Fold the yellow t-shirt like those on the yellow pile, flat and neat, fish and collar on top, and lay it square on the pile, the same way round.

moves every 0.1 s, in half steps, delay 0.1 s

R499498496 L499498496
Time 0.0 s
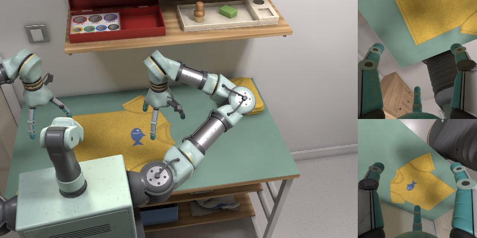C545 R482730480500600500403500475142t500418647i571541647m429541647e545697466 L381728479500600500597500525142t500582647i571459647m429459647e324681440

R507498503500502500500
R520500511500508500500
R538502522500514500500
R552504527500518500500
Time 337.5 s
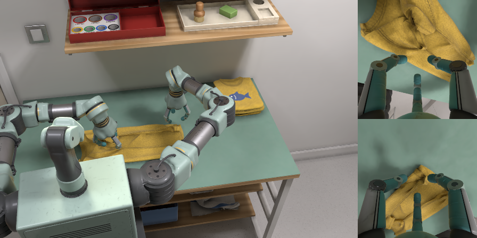C545 R495785542498600509529509405050t500467647i529516647m471516647e535716477 L432777497512597522520476595050t500533646i529484646m472484646e358717464

R498508500498492498500 L503502491492460489500
R500508500496494499500 L503500491492462491500
R500508498496494499500 L503500491492462491500
R498510498496494499500 L503502491492462491500
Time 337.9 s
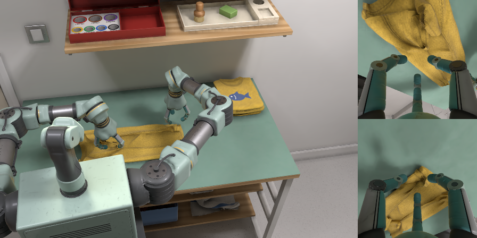C545 R495787542499600507533507406050t500467647i529516647m471516647e533717478 L432778496512597520496481598050t500533646i529484646m472484646e358720464

R498510498498494498500 L503502493492462491500
R498510498498496498500 L503502493492464491500
R500510498498496498500 L503500493493466493500
R500510498498496498500 L503500491493466493500
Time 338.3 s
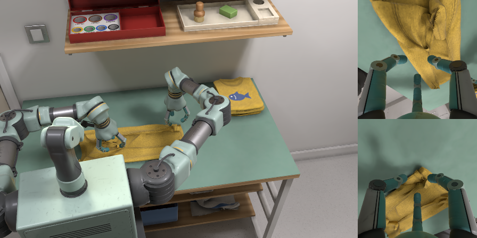C545 R495789542499600505536505407050t500467647i529516647m471516647e532718479 L433779495513597518473486595050t500533646i529484646m472484646e358723463

R498508498498496500500 L503500493493466493500
R498508498498496500500 L503502493495466493500
R498508498498496500500 L503502493495468493500
R498508498498496498500 L503500491495470493500
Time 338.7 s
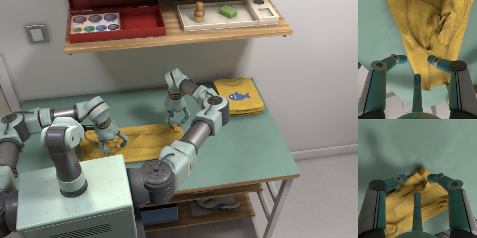C545 R495791542499600503539503408050t500467647i529516647m471516647e530719480 L434779495514598517454492588050t500533646i529484646m472484646e359726463

R498508498 L501498494493470493500
R498508498498498498500 L501500494493472495500
R500508498498498500500 L501500494493474495500
R500508498 L503500493495476495500
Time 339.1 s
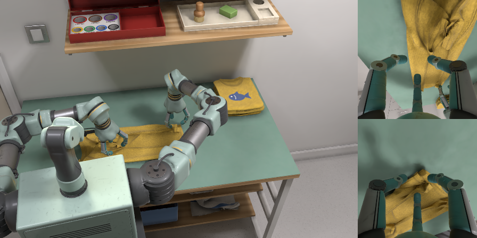C545 R495793543500600502540502409050t500467647i529516647m471516647e529720481 L434780494514598515439497579050t500533646i529484646m472484646e359728463

R499508496 L501500494495476495500
R497506496500498500500 L501500494495476497500
R497504496 L501500494495478497500
R498504498 L501500496495480497500
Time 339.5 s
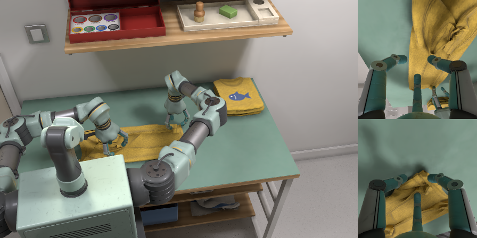C545 R495795542499600501541501409050t500467647i529516647m471516647e529721481 L435780493515598514428501569050t500533646i529484646m472484646e360730463

R500504498498500498500 L501500496497484496500
R500502498 L499498496497486496500
R499502496 L499498496497488496500
L499496496498490498500
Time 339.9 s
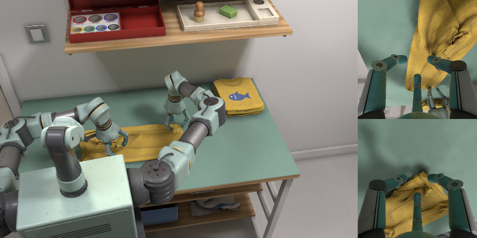C545 R495796543500600500541500409050t500467647i529516647m471516647e528721481 L435781493516598513422504562050t500533646i529484646m472484646e360732463

L499498496
hold
hold
R500500498
R500504498
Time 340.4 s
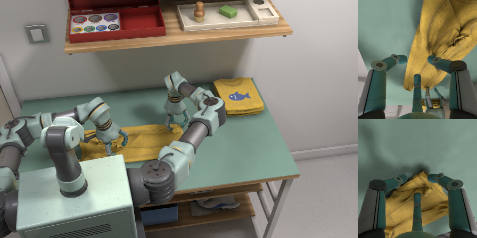C545 R495797542500600500541500409050t500467647i529516647m471516647e528722481 L435781493515598513419505559050t500533646i529484646m472484646e360732463

R500508498
R499508496
hold
hold
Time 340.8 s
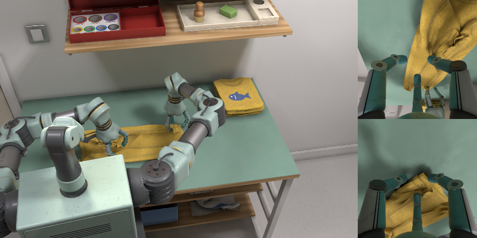C545 R495798543500600500541500409050t500467647i529516647m471516647e527722481 L435781493515598513420505559050t500533646i529484646m472484646e360732463

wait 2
R500498498
R500500498
hold
R497500496
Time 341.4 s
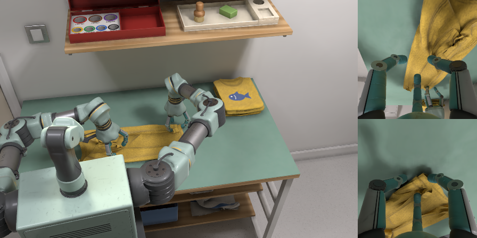C545 R495799543500600500541500409050t500467647i529516647m471516647e527723481 L435781493515598513420505559050t500533646i529484646m472484646e360732463

R497502496
hold
R500502498
R500502498m500501500
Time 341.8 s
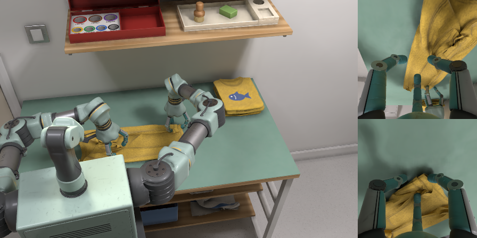C545 R495800542500600500541500409050t500467647i529516647m472516647e527723481 L435781493515598513420505559050t500533646i529484646m472484646e360732463

hold
hold
Rm499501500
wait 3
R499500496
hold
hold
Rt500506500i495497500m503498501
hold
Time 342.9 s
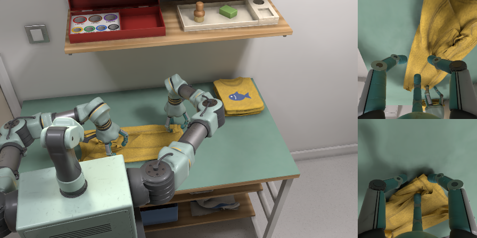C545 R495800543500600500541500409050t500467647i529516647m472517646e527724481 L435781493515598513420505559050t500533646i529484646m472484646e360732463

Rt500506500i495497500
Rt500506499i495497499m504497500
Rt500506500i495497500m504497500
Rt500505500i495497500m505497500
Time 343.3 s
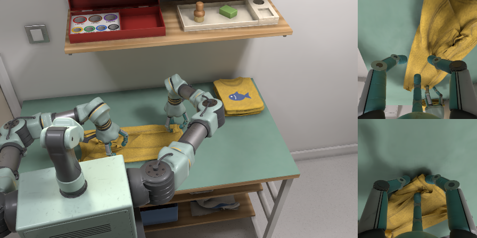C545 R495800542500600500541500409039t500475647i523513647m473515647e527724481 L435781492515598513420505559050t500533646i529484646m472484646e360732463

Rt500505500i496498500
Rt500505500i495497500m505497500
Rt500505500i495497500m505497500
R502502498t500505500i495497500m505497500
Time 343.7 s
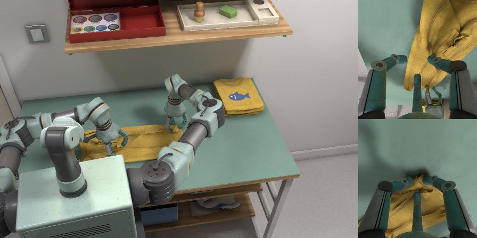C545 R495800542500600500541500409029t500481647i518510647m476514647e527724482 L435781493515598513420505559050t500533646i529484646m472484646e360732463

Rt500505500i495497500m501500500
Rt500505500i495497500
R502502500t500505500i494497499
R502500500t500505500i494497500
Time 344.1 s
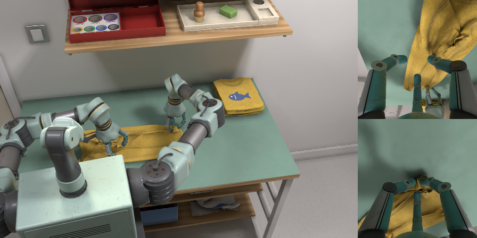C545 R495800542500600500541500409020t500488647i513507647m477513647e527724481 L435781492515598513420505559050t500533646i529484646m472484646e360732463

Rt500505500i494497500
Rt500506499i494497499
Rt500507499i493495498
R499502496t500507499i497497498
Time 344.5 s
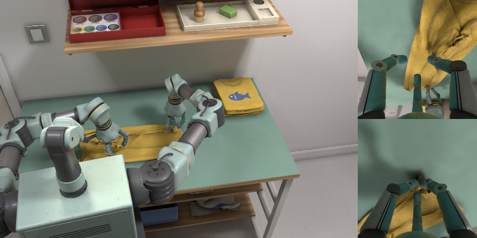C545 R495800543500600500541500409015t500492648i509506648m476514647e527723482 L435781493515598513420505559050t500533646i529484646m472484646e360732463

Rt500507496i490493494m508496497
Rt500517489i478486484m521488490
Rt500525483i468480474m530482482
Rt500526481i467478470m526485482
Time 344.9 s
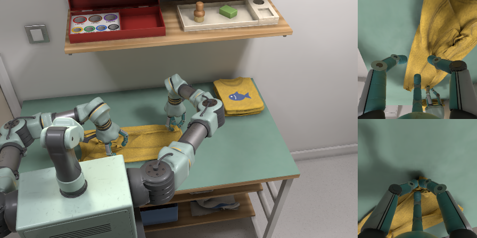C545 R495800543500600500541500409007t500495647i507506648m483510644e527724482 L435781493515598513420505559050t500533646i529484646m472484646e360732463

Rt500525482m523487484
R499500496
hold
R499502496
hold
hold
R499502496
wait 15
R499498496499500504500
R501498496497500509500
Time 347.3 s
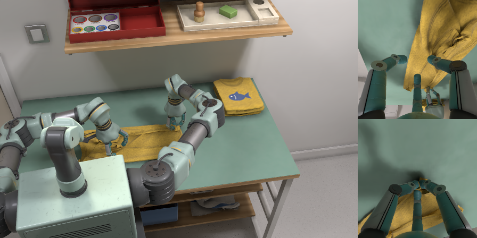C545 R495800543500600500541500409002t500496646i505506647m487508643e527724482 L435781493515598513420505559050t500533646i529484646m472484646e360732463

R503496495499500514500
R503492495497500519500
R504488497498500521500
R504484497496500523500t500524483
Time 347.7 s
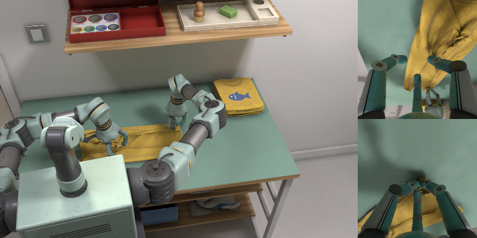C545 R495800543493600499541502409002t500496646i505506647m487508643e529724480 L435781493515598513420505559050t500533646i529484646m472484646e360732463

R504484497496500525500
R504482497496500525500
R504484497496500525500
R502484500496500525500
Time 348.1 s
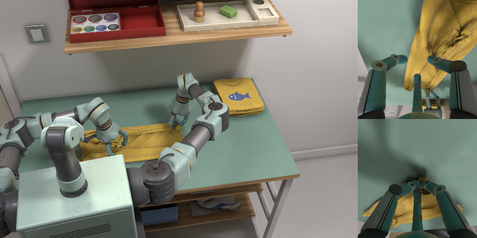C545 R496798543479598497541506409002t500497646i505506647m487508643e531725479 L435781493515598513420505559050t500533646i529484646m472484646e360732463

R502486498496500523500
R502486498496500521500
R504488497497500517500
R502490498499500514500
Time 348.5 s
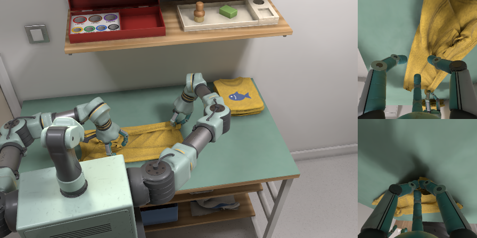C545 R496796543466594494540509409002t500497646i505506647m487508643e532727478 L435781493515598513420505559050t500533646i529484646m472484646e360732463

R499492496
R499494496
hold
hold
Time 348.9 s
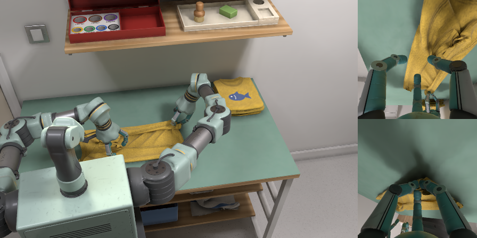C545 R496795543460591494539511409002t500497646i504506647m487508643e532727478 L435781493515598513420505559050t500533646i529484646m472484646e360732463

R497496496
R495496497 B500499500
R493496495 B500498500
R491496496 B500496500
R489496494 B499495500
R487496494 B499494500
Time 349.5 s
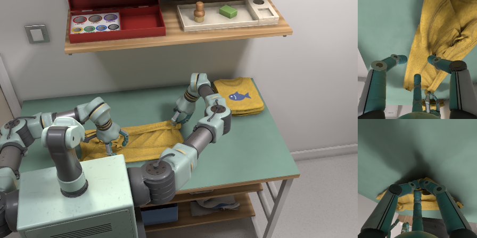C545 R496795543460591494539511409002t500497646i504506647m487508643e533727478 L436781493516598513420505559050t500533646i529484646m472484646e361732463

R482496493 B499493500
R479496494 B500491500
R475498494 B499490500
R475498494 B499489500
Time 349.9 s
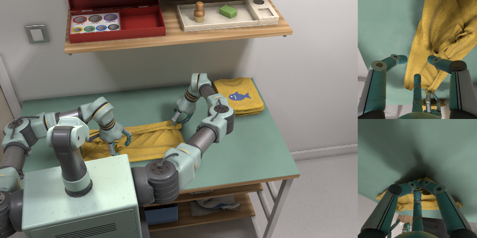C545 R497795543460591494539511409002t500497646i504506647m487508643e536728478 L439781493516598513420505559050t500533646i529484646m472484646e364732463

R474496492 B499489500
R470494491 B499488500
R468496490 B499487501
R464496490 B499485501
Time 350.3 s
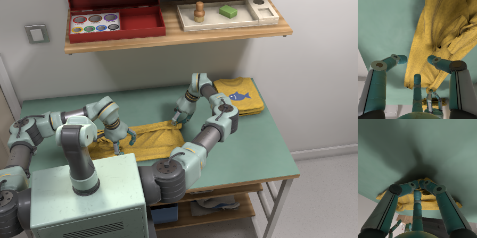C545 R497795543460591494539511409002t500497646i504506647m487508643e540728479 L443781494515598513420505559050t500533646i529484646m472484646e368732464

R464498490 B499485500
R464498492 B498484500
R462496491 B498484500
R459494489 B498483500
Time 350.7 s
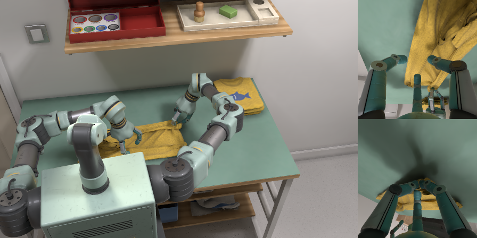C545 R497795543460591494539511409002t500497646i504506647m487508643e545728481 L449781495515598513419505559050t500533646i529484646m472484646e374732465

R459496489 B499483500
R458498491 B499482500
R458498491 B498482500
R458496491 B498482500
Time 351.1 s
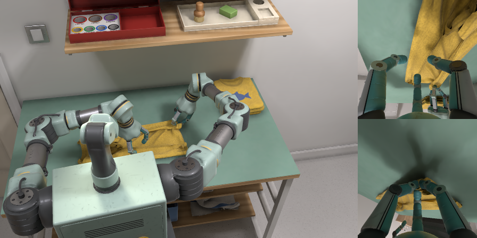C545 R497795543460591494539511409002t500497646i504506647m487508643e550729483 L456781496515598513419505559050t500533646i529484646m472484646e381732466

R457494487 B498482501
R457494489 B499482501
R457496489 B499483500
R458498491 B499483500
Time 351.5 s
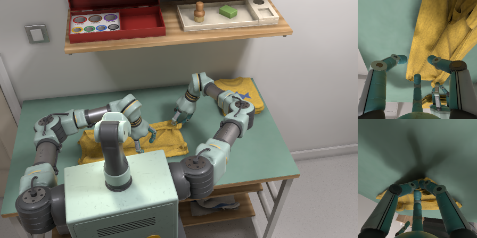C545 R497795543460591493540511409002t500497646i504506647m487508643e555729486 L464781497515598513419505559050t500533646i529484646m472484646e389732467

R458498491 B498483500
R457496489 B498483501
R461496489 B498483500
R462496491 B499484500
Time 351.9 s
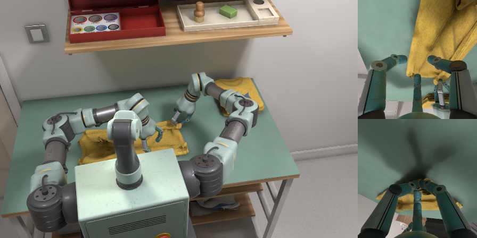C545 R497795543460591493540511409002t500497646i504506647m487508643e559730489 L470781499515598513419505559050t500533646i529484646m472484646e396732468

R464496492 B499485500
R464496492 B499486500
R466496492 B499486500
R468496492 B499487500
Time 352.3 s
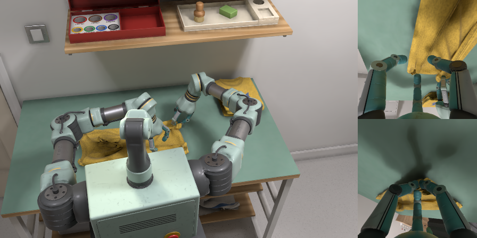C545 R497795543460591493540511409002t500497646i504506647m487508643e562730491 L477781500515598513419505559050t500533646i529484646m472484646e402732469

R472496493 B499488501
R474496492 B499489500
R476496492 B499490500
R477496494 B499491500
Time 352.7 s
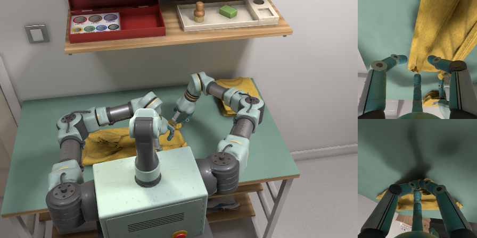C545 R496795543460591493540511409002t500497646i504506647m487508643e565730493 L482781501515598513419505559050t500533646i529484646m472484646e407732470

R481496493 B499493500
R483496495 B499494500
R487496494 B499495500
R489496496 B500496501
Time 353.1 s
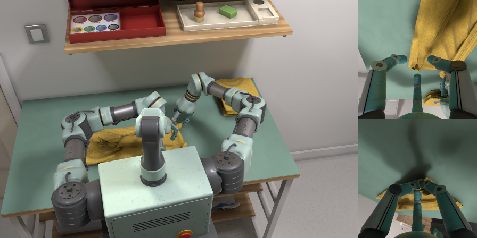C545 R496795543460591493540511409002t500497646i504506647m487508643e566731494 L485781501515598513419505559050t500533646i529484646m472484646e410732471

R493498497 B500497500
hold
R497498496
hold
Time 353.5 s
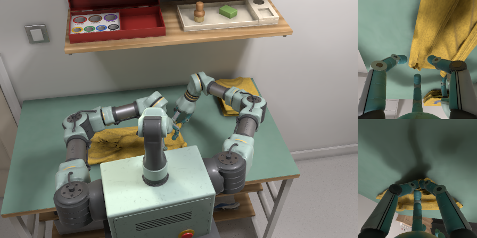C545 R496795543460591493540511409002t500497646i504506647m487508643e566731495 L486781501515598513419505559050t500533646i529484646m472484646e411732471

hold
hold
hold
L508500499
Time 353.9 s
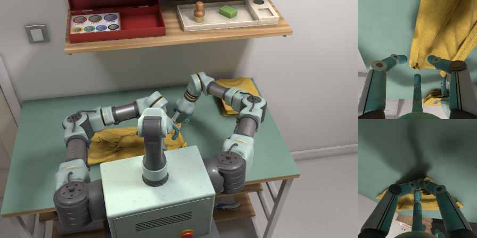C545 R496795543460591493540511409002t500497646i504506647m487508643e567731495 L486781501515598513419505559050t500533646i529484646m472484646e411732471

L516502501498500500500
L525504504
L531506505496500503500
L538510505
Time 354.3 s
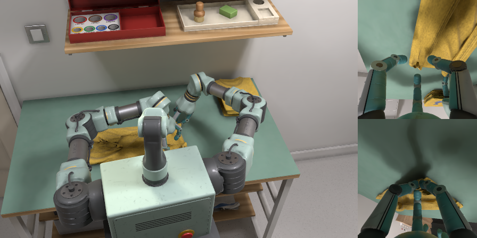C545 R496795543460591493540511409002t500497646i504506647m487508643e567731495 L489781502515598512419505559050t500533646i529484646m472484646e414732471

L540512505496500503500
L540514507
L538516505496502503500
L536520506496502503500
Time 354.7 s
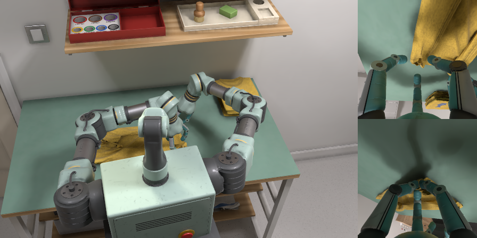C545 R496795543460591493540511409002t500497646i504506647m487508643e567731495 L496784503514599510419505559050t500533646i529484646m472484646e422732472

L531522505496500503500
L525522504496500503500
L518522501
L512524500498500502500
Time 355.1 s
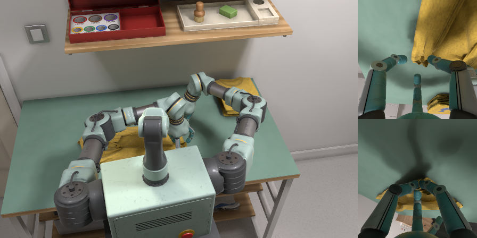C545 R496795543460591493540511409002t500497646i504506647m487508643e566731495 L501788504512599507419505559050t500533646i529484646m472484646e429734472

L508526499498500502500
L506526499498500502500
L506524499498500502500
L504524499498500502500
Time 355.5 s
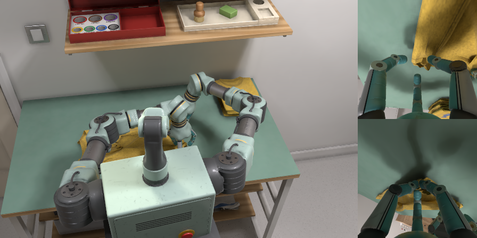C545 R496795543460591493540511409002t500497646i504506647m487508643e566731495 L503793505510599506419505559050t500533646i529484646m472484646e433736472

L502522498498500502500
L500518498
L499514496500500502500
L500508498
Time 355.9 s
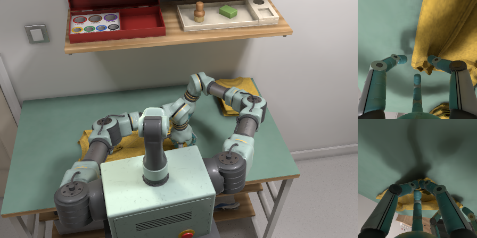C545 R496795543460591493540511409002t500497646i504506647m487508643e566731495 L504797505509599505419504559050t500533646i529484646m472484646e435738471

hold
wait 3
L497498496
L497500496
L499502496
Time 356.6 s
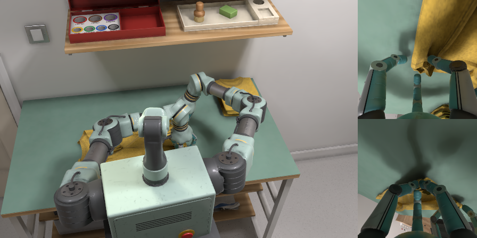C545 R496795543460591493540511409002t500497646i504506647m487508643e566731495 L504798505508600505419504559050t500533646i529484646m472484646e435738471

L500504498
L500504498
L500504498
L500502498
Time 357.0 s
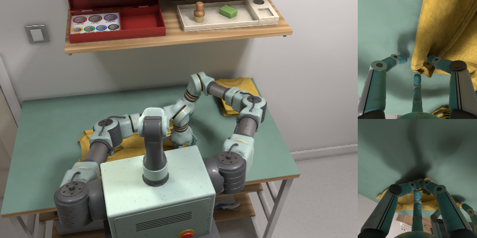C545 R496795543460591493540511409002t500497646i504506647m487508643e566731495 L504800505508600505419504559050t500533646i529484646m472484646e436739471

L500504498
L500504498
hold
Lt500500501
hold
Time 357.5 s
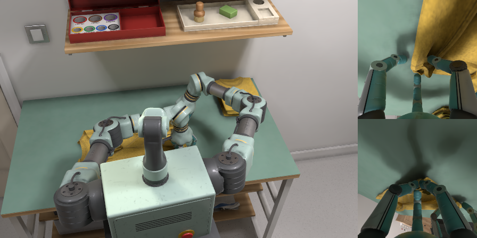C545 R496795543460591493540511409002t500497646i504506647m487508643e566731495 L504800505508600505419503559050t500533646i529484646m472484646e436739471

hold
Lt500501501
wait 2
Lt500497500i498501500m502501500
Lt500495500i496502500m504502500
Lt500495500
Lt500499500i496502500m504502500
